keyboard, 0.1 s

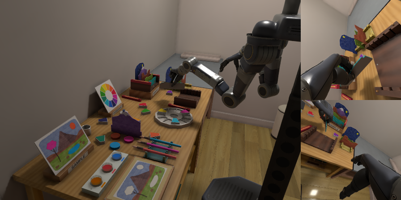R 548 430 1473, 0 100 0, -82 0 58, 96, tips 15 -12 123, 21 106 124, 4 106 125, -13 107 122, -28 104 102. L 164 504 1396, -41 90 12, 1 14 -99, 0, tips 15 -40 124, 23 -54 125, 6 -53 126, -10 -42 56, -22 -42 51. Base. Camera 621, 1 41 91, 100 -4 0

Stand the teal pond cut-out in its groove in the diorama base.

L> d6 s1 e4
